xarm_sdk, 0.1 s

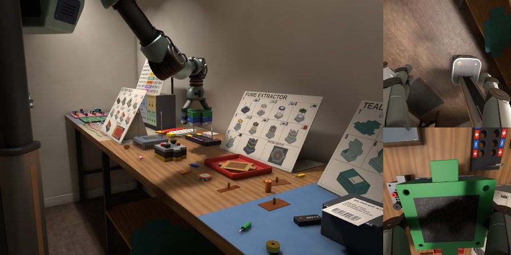R 502 -459 148, 0 0 -100, 63 -78 0, 94, tips 0 -57 146, 12 55 147, -12 55 147. L 367 308 222, 0 0 -100, 0 -100 0, 126, tips 0 75 145, 12 -74 147, -12 -74 147. Base. Camera -797 -615 350, 97 13 -18, 14 -99 0
right.set_servo_cartesian([501.7, -459.0, 147.5, 179.9, 0.1, 39.0])
right.set_gripper_position(635)
right.move_thumb(0.0, -56.8, 146.2)
right.move_index(11.5, 54.5, 146.9)
right.move_middle(-11.5, 54.5, 147.1)
left.set_servo_cartesian([367.1, 307.8, 221.9, -180.0, 0.1, 0.0])
left.set_gripper_position(850)
left.move_thumb(0.0, 75.1, 145.4)
left.move_index(11.5, -74.1, 146.5)
left.move_middle(-11.5, -74.1, 146.5)
base.move(0.0, 0.0, 0.0)

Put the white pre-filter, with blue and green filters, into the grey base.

right.set_servo_cartesian([512.2, -423.0, 183.2, 180.1, 0.2, 38.9])
right.set_gripper_position(536)
right.move_thumb(0.0, -33.1, 146.2)
right.move_index(11.5, 34.8, 146.9)
right.move_middle(-11.5, 34.9, 147.1)
left.set_servo_cartesian([367.1, 308.1, 221.8, -180.0, 0.1, 0.0])
base.move(0.0, 0.2, 0.0)
